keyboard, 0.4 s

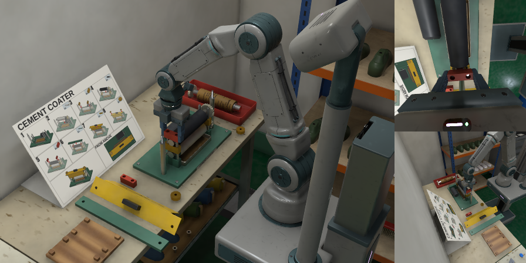R -76 1064 1324, 0 100 0, 83 0 -55, 55. Base. Camera 1208, 0 62 78, 100 -1 0

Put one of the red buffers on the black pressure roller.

> f4 x5
